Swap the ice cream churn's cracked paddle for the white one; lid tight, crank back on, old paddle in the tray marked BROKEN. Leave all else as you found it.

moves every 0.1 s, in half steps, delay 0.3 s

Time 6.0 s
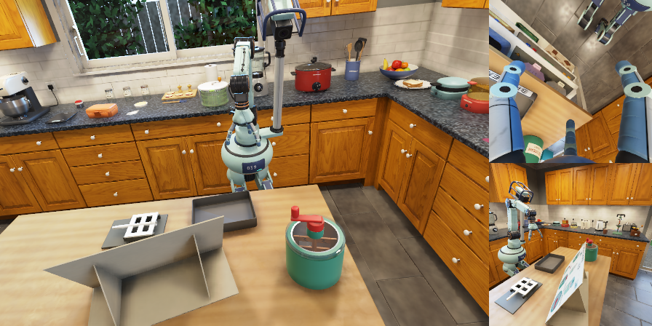C531 R487639540499600500597501525142t500418647i571541647m429541647e494555624

hold
B502501502
B508504509
B515508518
B523513526
B530518534
B536522542
B541525549
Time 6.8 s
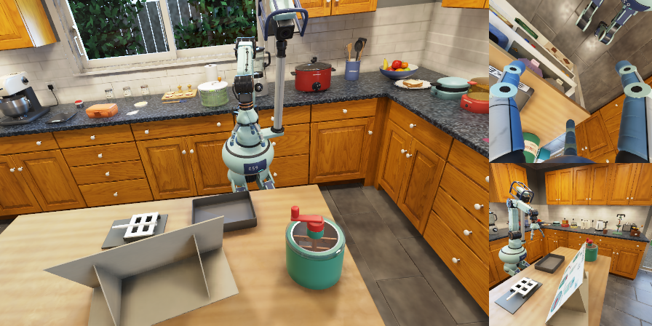C531 R493639537500600500596501529142t500418647i571541647m429541647e496555622

B546528555
B550530559
B554533564
B556535566
B557536568
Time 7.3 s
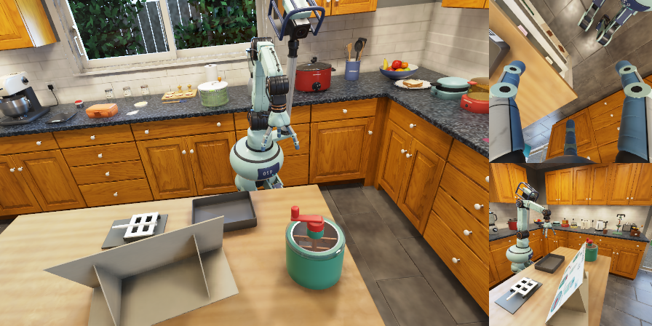C531 R529639521500600500589501546142t500418647i571541647m429541647e515555607

B558537570
B557536569
B557535568
B555533565
B552532562
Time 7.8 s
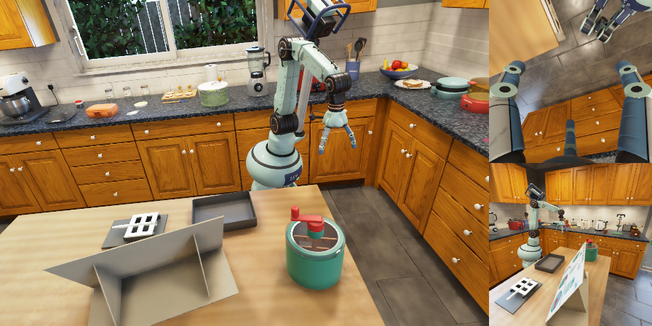C531 R590639511499600500572501569142t500418647i571541647m429541647e555555588

B548530557
B544527553
B538523546
B533519539
B526515530
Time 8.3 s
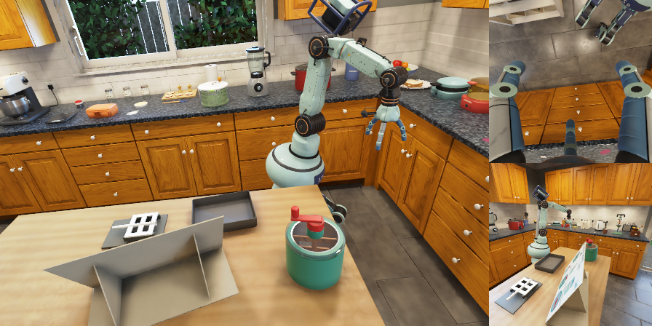C531 R635639514499600499556501583142t500418647i571541647m429541647e581555582

B519511522
B512506514
B505502505
B504500497
B509498488
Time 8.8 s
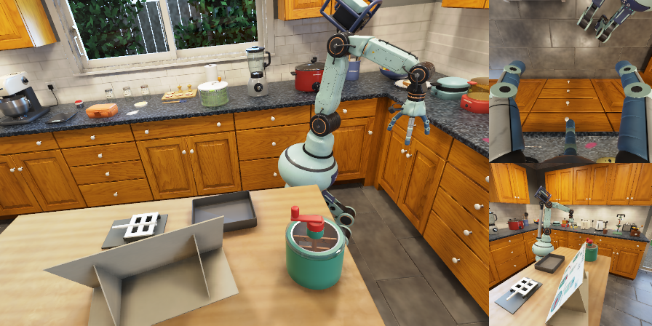C531 R660639521499600499545501589142t500418647i571541647m429541647e601555582

B516497479
B523495470
B530494461
B536493454
B541491448
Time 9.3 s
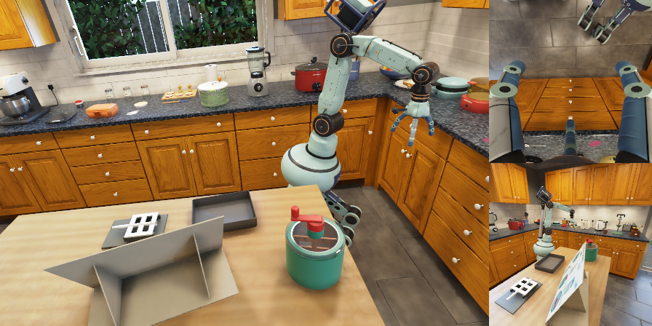C531 R662639514500600499550501586142t500418647i571541647m429541647e607555578

B545489441
B549488435
B553487431
B556486427
B557485424
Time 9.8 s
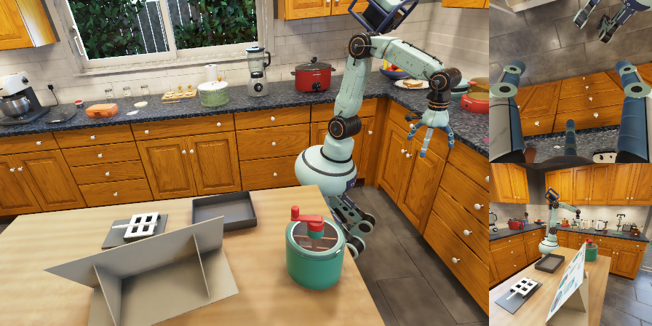C531 R664639486500600499567501574142t500418647i571541647m429541647e624555560

B559485421
B561485419
B562484418
B560484420
B559485421
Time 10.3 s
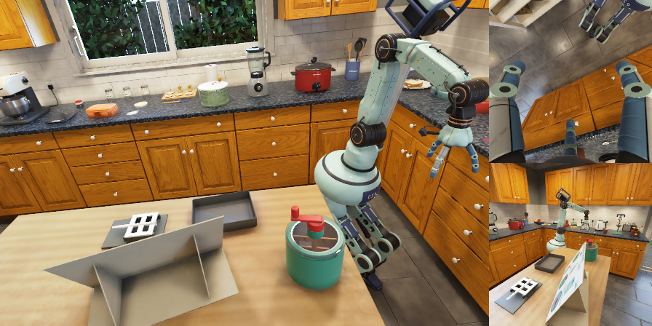C531 R657638451500600499584500554142t500418647i571541647m429541647e637555537

B558485423
B555486428
B552487432
B547489438
B544490442
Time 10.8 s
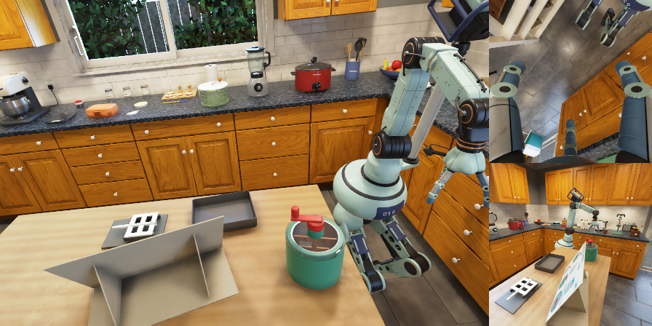C531 R638639412500600500597501523142t500418647i571541647m429541647e646555496

B538492450
B532493457
B527494464
B521496473
B514497482
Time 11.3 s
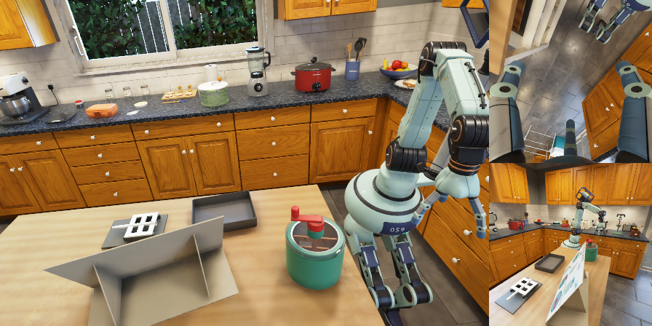C531 R618639392500600500600500503142t500418647i571541647m429541647e644555473

B507499491
hold
hold
hold
hold
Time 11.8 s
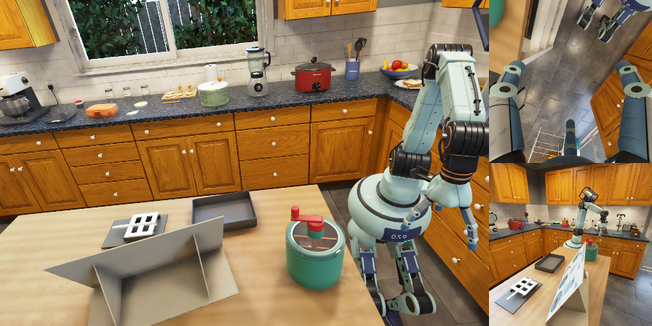C531 R612639387499600500600501497142t500418647i571541647m429541647e643555466

hold
R473482503500506500500t500512500i490494500m510494500
R442464507500512500500
R418452511500520500500t500511500i491495500m509495500
R403446514501528502500t500507499i491495499m509495499
R393442513503536501500t500506500i491495500m509495500
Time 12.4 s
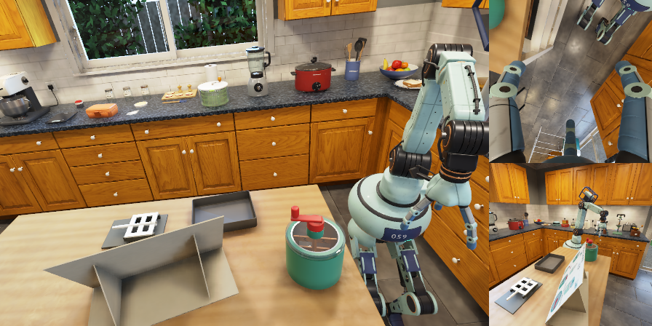C531 R608636388499600500600501494136t500424647i566538647m434538647e643555465

R389444514503540501500t500505500i491495500m509495500
R387450515501544502500t500506500i490494500m510494500
R383454515501548502500t500507500i490494500m510494500
R383460515501550502500t500508500i490494500m510494500
R380466515501552502500t500508500i496498500m504498500
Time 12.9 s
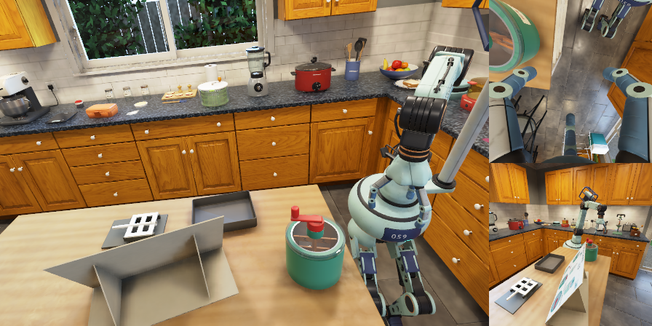C531 R581621391500600501593500463107t500436647i552530647m448530647e636557456

R383478515500554500500t500508500i496498500m504498500
R387494515500556500500t500508500i497498500m503498500
R407516511501552502500t500498500i499499500m501499500
R435532507499540503500t500507500i486492498m514492498
R464534504499524503500t500504500i499500500m501500500
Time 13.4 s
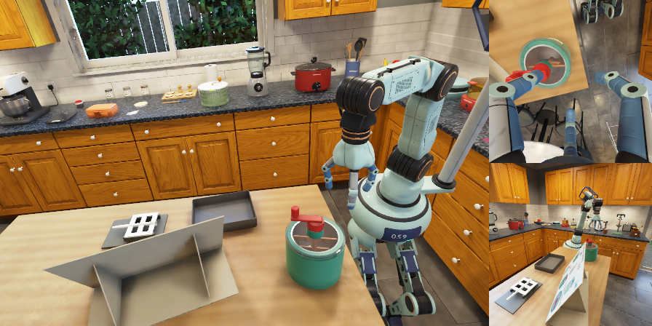C531 R552612395501600500569500427085t500446647i543525647m457525647e620562447

R483530504500512500500t500513498i487493497m513493497
R493520500t500501500i505503501m495503501
R497510499t500499500m495503500
Ri508504501
R500500500i504502500m496502500
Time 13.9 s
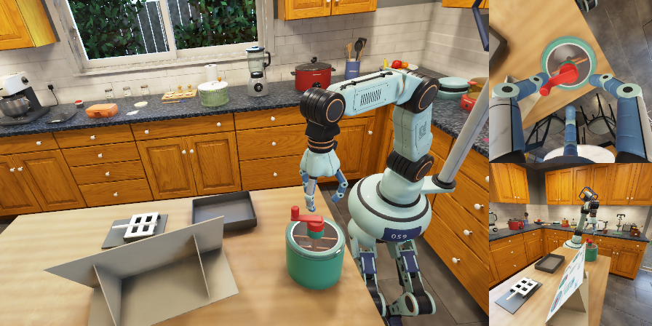C531 R536619398501600500542500409064t500457646i533519646m467519646e608567443

hold
hold
R497530499501510502500t500505500i496498500m504498500
R494560499501520502500
R496568501500514500500t500505500i496498500m504498500
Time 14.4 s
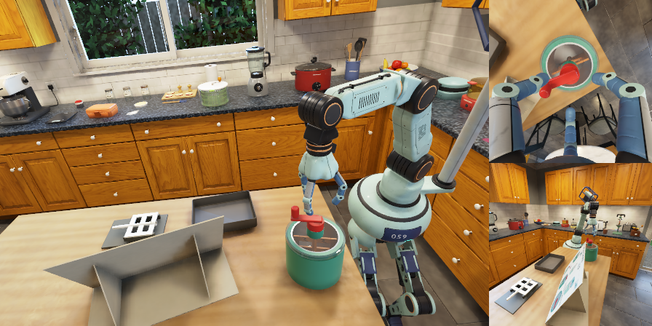C531 R536620398501600500542500409076t500454647i540523647m460523646e608567443

R498562501t500505500i496497500m504498500
R500548500t500504499i495497499m505497499
R500534500t500515497i482489495m518489495
R501520502t500506499i493496499m507496499
Rt500498501i502501501m498501501
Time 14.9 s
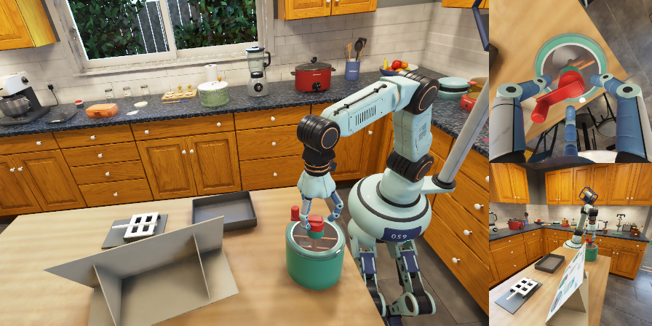C531 R535636398500600500533500406063t500461647i534520647m466520646e608567443

R500500500t500492502i508505503m492505503
Rm493504502
Rt500506500i495497500m504498500
Rt500512500i489494500m511494500
Rt500512500i488494500
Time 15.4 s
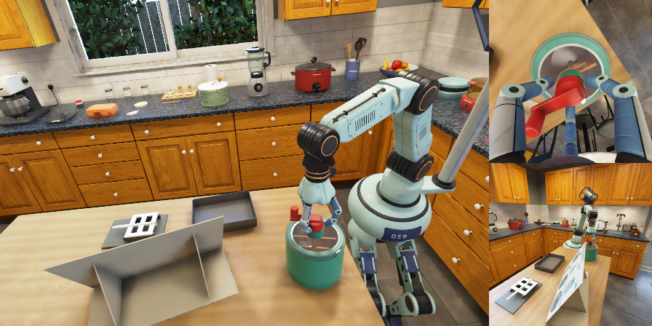C531 R535638398500600500534500406057t500463647i532518647m468518647e608567442

Rt500502500i498499500m501499500
Rt500512495i484491492m515491493
Rt500524488i470482481m530483482
R500498500t500532482i462478471m539478472
R500484500t500530483i463479473m538479473
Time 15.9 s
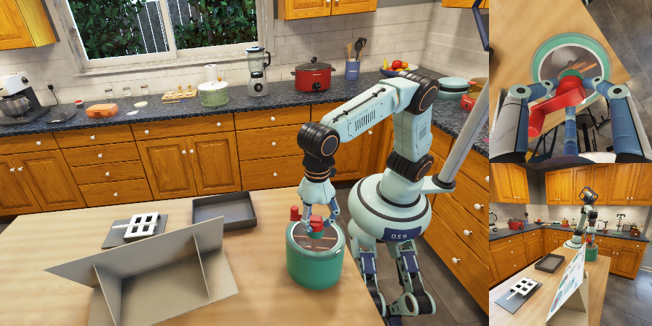C531 R535638398500600500534500406044t500471647i526515648m473515647e608567442

R499470503m537479474
R498460511500504500500t500529484i464478474
R495460525500508500500t500528485m538479474
R487478557500516500500
R480500590500524500500
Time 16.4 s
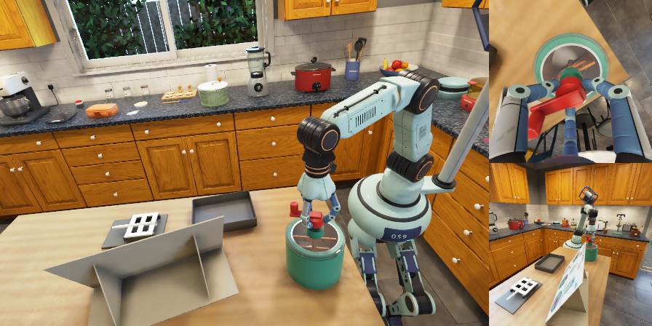C531 R535634398500600500533500406039t500474645i523514646m475514646e609567443

R476518609500526500500
R475532618500526500500
R475540618500526500500
R476546619502526499500
R477550614503524501500
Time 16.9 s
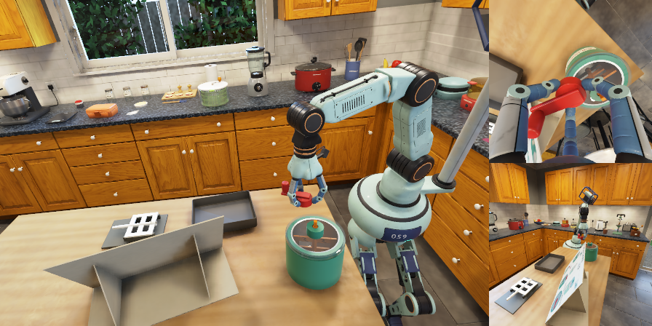C531 R529633422500600499513499401039t500474645i524514646m475514646e611563451

R476556612503522501500
R476560609501522502500
R476564609501524502500
R479570603503524501500
R480578597503522501500
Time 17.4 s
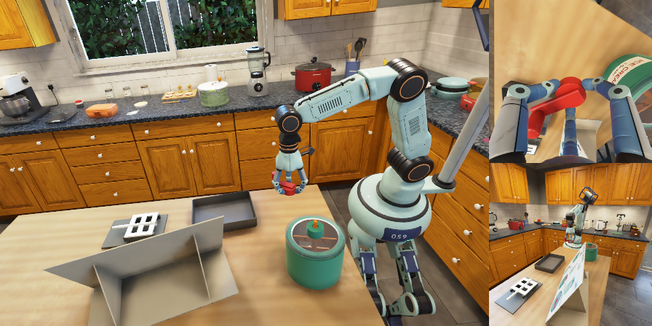C531 R523648454500600499490499401039t500474645i524514646m475514646e606563459

R481580584503520501500
R485582568501518502500
R491574544501512502500
R494560523503506501500
R498546508
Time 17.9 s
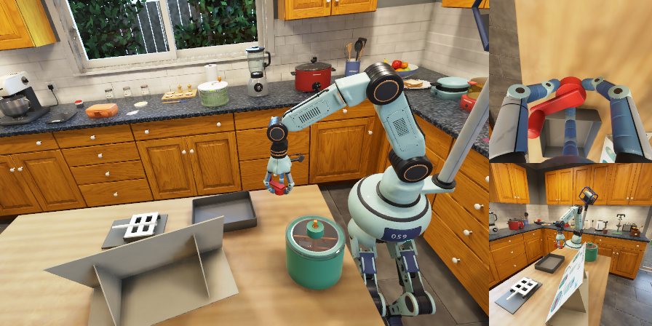C531 R518666477500600499471500404039t500474645i524514646m475514646e597566465

R501536502500502500500
R500520500m538480473
hold
hold
R500498500501500502500
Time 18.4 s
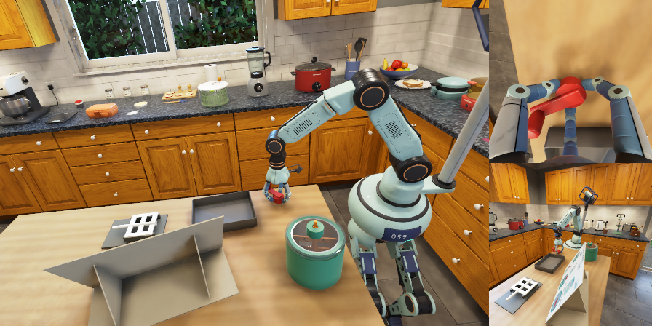C531 R517680482501600500467500406039t500474645i524514646m475514646e589571467

hold
R500500500
Rt500522490i471483483m530484483
Rt500508497i489494496m511494496
Rt500499500i501500500m499500500
Rt500497500i502501500m497501500
Rt500495500i504502500m496502500
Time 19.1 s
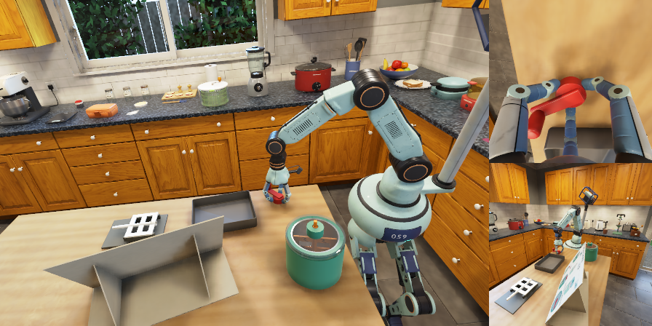C531 R517681482500600500467500406039t500474645i524514646m475515646e589571467

Rt500485500i513508500m488507500
Rt500485501i513508500m488507500
Rt500490501i509505500m492505500
hold
hold
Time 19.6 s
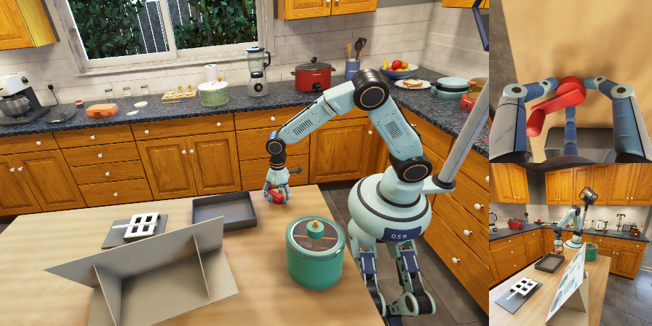C531 R517681482500600500467500406052t500466646i529517646m470517646e589571467

hold
R500498500
R500496500
R500482500
R500464500
R501442497
R501424487500498500500
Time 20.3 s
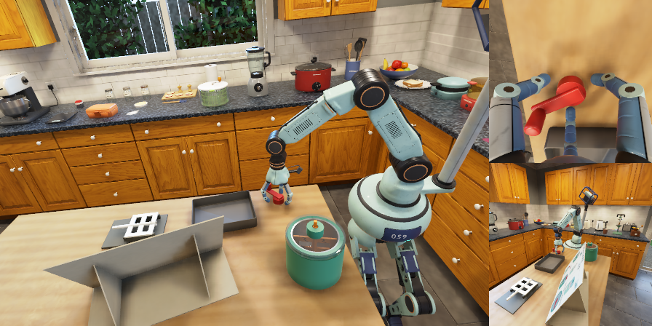C531 R517680482500600500467500406071t500456647i538522646m462522646e589571467

R508410461
R513406436499498498500
R519414413499496498500
R521424397
R523434389499496498500
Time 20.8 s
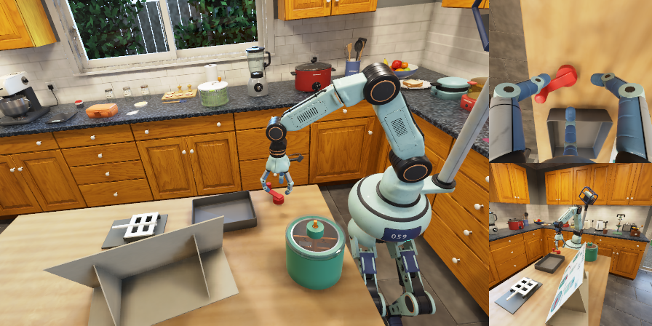C531 R518663478499600500467500405071t500456647i538522646m462522646e597566466

R524440388499496498500
R524444384499496498500
R524450384499496498500
R524456381
R524462381499498498500
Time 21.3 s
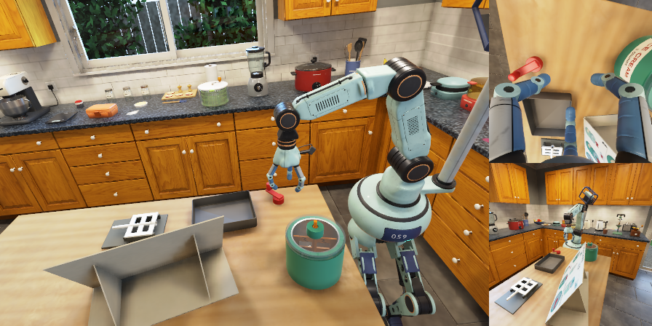C531 R524641448500600500471500404071t500456647i538522646m462522646e610562456

R525466378499496498500
R524474384
R521484397497498499500
R516494420497498499500
R511506445
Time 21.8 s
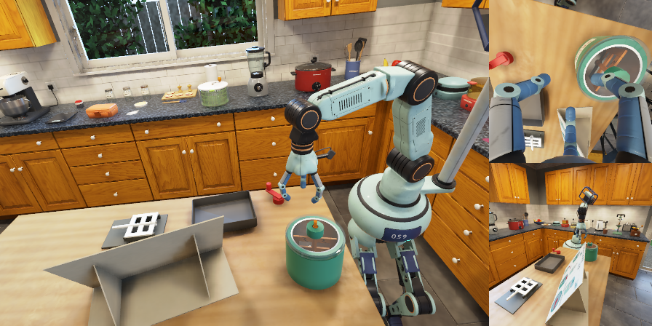C531 R531629415500600501473501404071t500456647i538522646m462522646e610564448

R507514467498498501500
R503512483
R502504492
R501502497
hold
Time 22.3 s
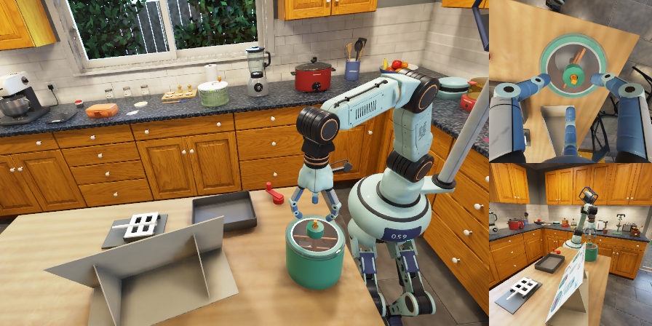C531 R535630398500600500475500403071t500456647i538522646m462522646e609567443

hold
hold
R500524500t500505500i496498500m504498500
R500546500
R500550500t500505500i496498500
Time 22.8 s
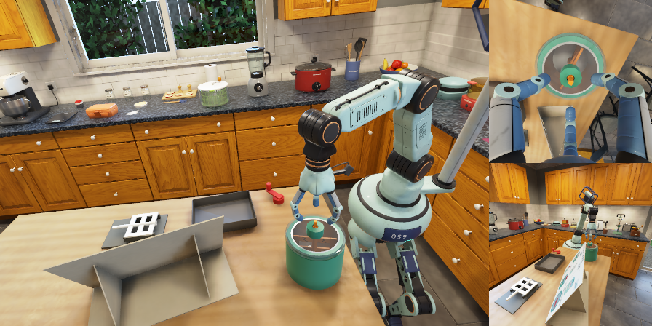C531 R535630398500600500475500403071t500456647i538522646m462522646e609567443

R500542500i496498500m503498500
R500536500t500512497i485491496m515491496
R500528500t500504499i495497499m505497499
R500514500t500498501i502501501m499500501
hold
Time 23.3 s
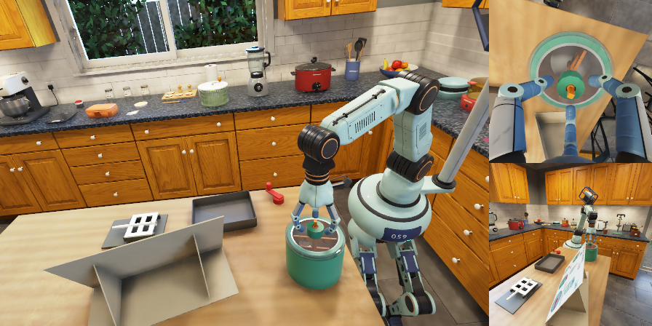C531 R535641398500600500475500403061t500462647i533519646m466520646e609567442

hold
R500500500t500499500
Rt500507500i494497500m505497500
Rt500513500i489494500m511494500
Rt500513500i489494500
Rt500504499i495497499m505497499
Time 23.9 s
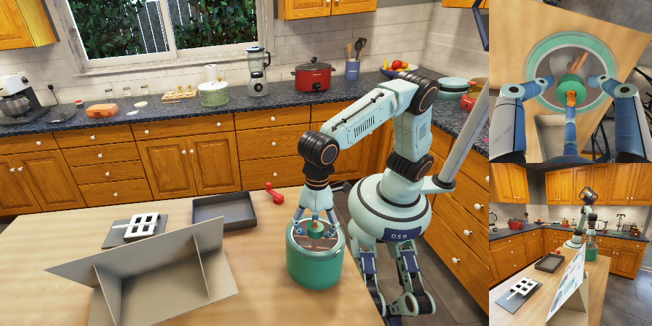C531 R535644398500600500475500403059t500462647i533519647m468518647e608568442

Rt500515493i481488490m517490491
Rt500527486i467480479m531482480
Rt500533482i462477472m536479474
R500500500500492500500i463477473m535481475
R499498498500484500500t500531483m535481476
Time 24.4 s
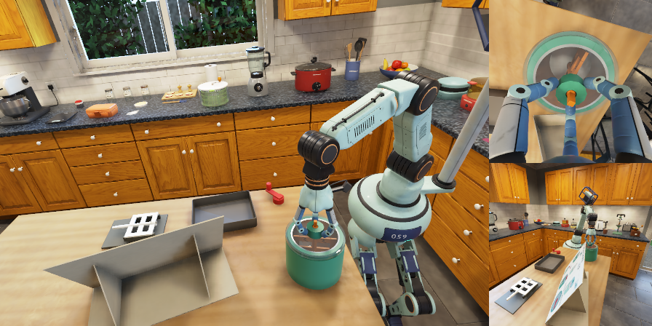C531 R535644398500600500475500403043t500470647i526516647m475514647e608568442

R499498498500474500500
R499498498500464500500i465475474m536483476
R499498498500452500500
R499496498500438500500t500530484i468471475m539487476
R499496498498426501500i469469475m540488476
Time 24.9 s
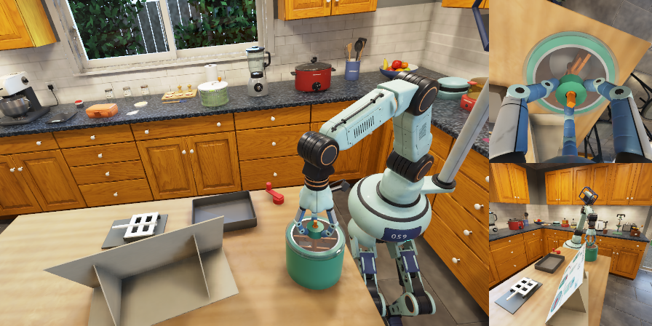C531 R535644398500600500489500401040t500472646i522518646m474510645e608568442

R499496498498418501500
R500496500500416500500
R500496500500414500500
R501496502500416500500i466471473m536486476
R502498503498418501500
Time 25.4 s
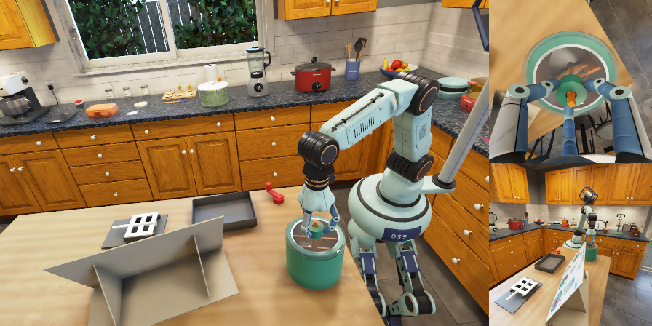C531 R535644397500600500550500414040t500472646i525517646m476512645e608568442

R502498503498420501500
R501496504500426500500
R501498504500434500500
R501498504498444501500
R501500504498460501500
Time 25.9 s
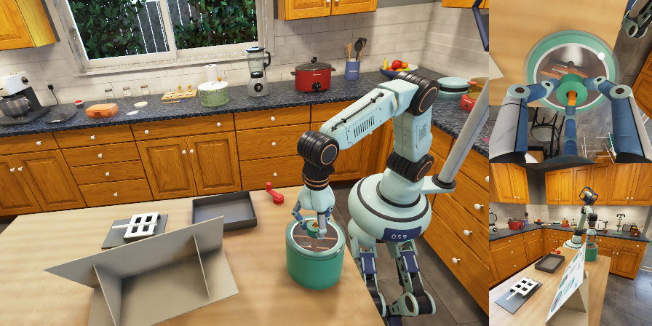C531 R535643397500600500594500467040t500473646i526516646m478513645e608568442

R499498506500476500500
R498496504500488500500m534485478
R498496504
R499496503
hold
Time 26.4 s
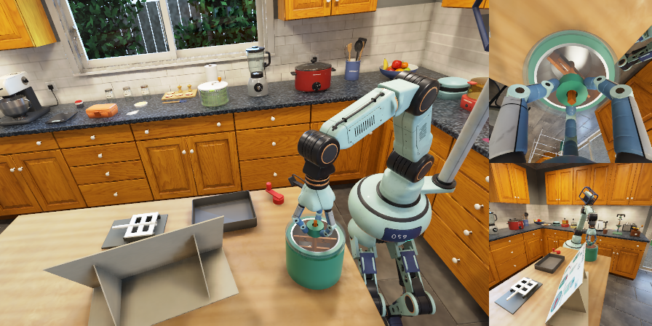C531 R535643397500600500599500513040t500473646i528515646m479514644e608568442

hold
R499482503m532484479
R499464503
R499444503i460475472m529483480
R499428503
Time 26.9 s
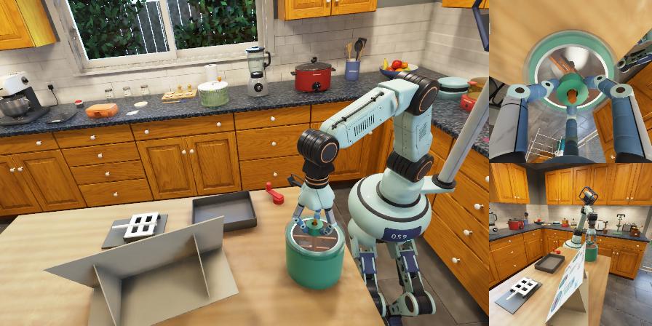C531 R535643397500600499599500513040t500473646i528515646m480514644e608568442

R498408511500504500500i458477472m526482481
R497398528500508500500
R496416563500514500500
R494452593501520497500t501529484i458477472m527481481
R494498610501524497500
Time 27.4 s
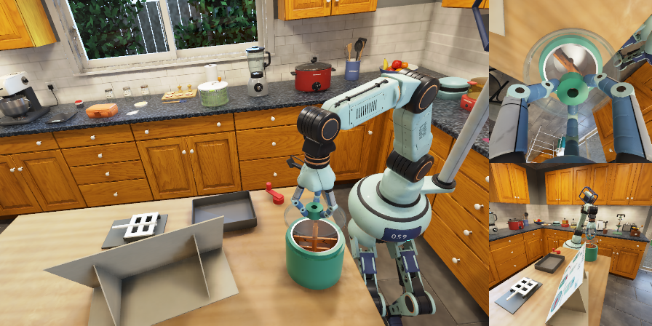C531 R534622399500600499599500511040t500473646i531513646m482515644e609566445

R492542608500522500500
R492572601500520500500t501529485i458478472m527481482
R495588590503518501500
R494600578503516501500t501529485i458477471m526481482
R497604564503514501500t501529485i457476469
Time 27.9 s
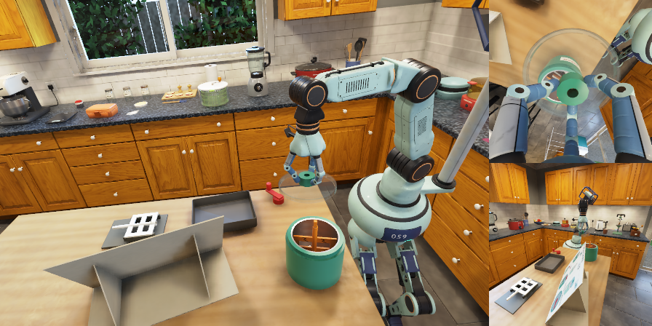C531 R533620425500600498600499492040t500473645i530514646m482514644e615561454

R498614554503512501500
R499616542501510502500
R499614532501508502500t501529484i459476470m529483481
R500606522503506501500t501530484i460475471
R501582512t501529485
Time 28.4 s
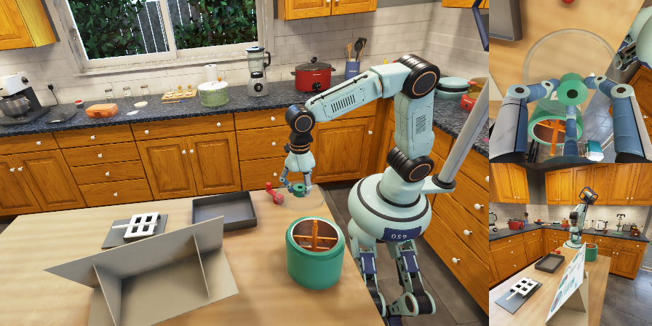C531 R532646443501600499598499480040t500473645i527516646m479513645e614561456

R500564507501502502500t501529485
R501546504
R501534502
R500518500t501529485i461474471m530484482
Rt501529485
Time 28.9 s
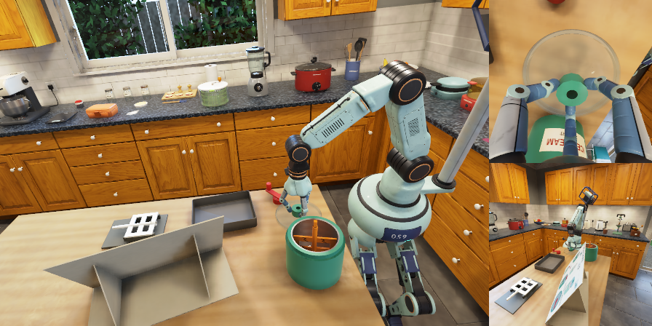C531 R531673449500600500597500475040t500473645i526517646m478512645e604565455

Rt501529485
Rt501529485m530485482
Rt501523490i469479481m523488488
Rt500508497i488492496m508496497
Rt500499500i501500500m499500500
Rt500497500i502501500m498501500
Rt500496500i504502500m496502500
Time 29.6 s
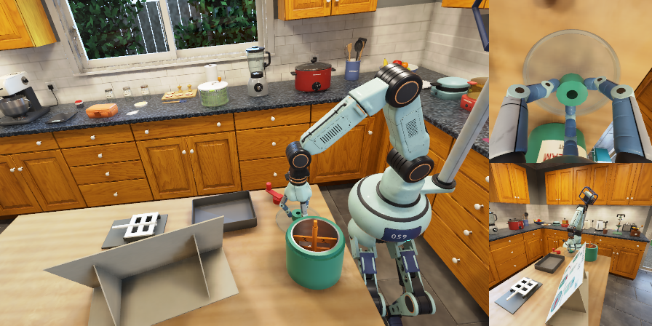C531 R531676449500600500597500475040t500473645i527517646m478513645e603565454

Rt500492500i506503500m491505500
Ri507503500m491505500
Rt500495501i502500501m494504501
hold
Ri498499500
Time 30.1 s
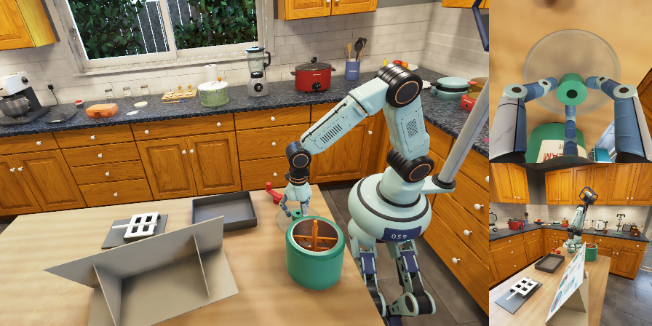C531 R531676449500600500597500475054t500465646i532519646m471516646e603565454

R500496500i499499500
R500482500
R502464499500502500500
R501442494500508500500
R500424486499518498500
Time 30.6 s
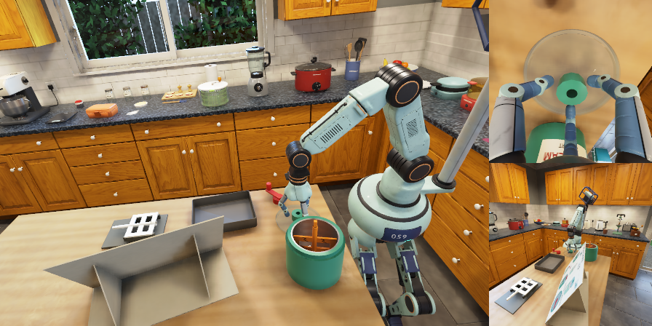C531 R531675449500600500597500475060t500462647i533519647m467519647e604565455

R501406466499534498500
R502396446499550498500
R504398426501564497500
R504406411501572497500
R505420403501574497500
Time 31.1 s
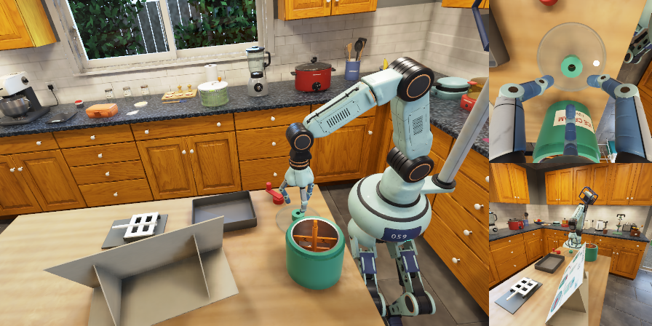C531 R532655443500600499590500456060t500462647i533519647m467519647e611562455

R506430397499576498500
R507442395499580498500
R506458400499578498500
R504478411499570498500
R504496426499562498500
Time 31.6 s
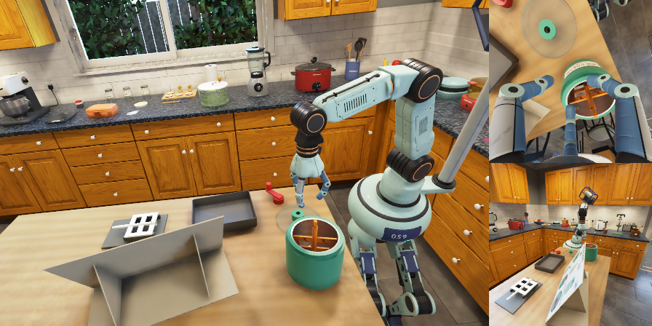C531 R533632418500600500541500409060t500462647i533519647m467519647e614562451

R502510448500546500500
R502516470500528500500
R503514486500514500500
R501508494498506501500
hold
